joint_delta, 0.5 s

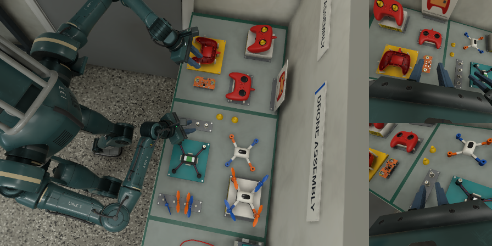R joints 75 12 -87 96 38 -63 -123, 523 107 72, 59 40 -70, 57 -82 1, 25. L joints 89 74 -76 117 -111 73 45, 511 330 192, 62 -1 -78, -1 -100 0, 35. Torso joints 319. Base. Camera 576 -263 1253, -6 31 -95, 98 18 -1

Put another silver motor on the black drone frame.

R479447488514436431596500 B500500500
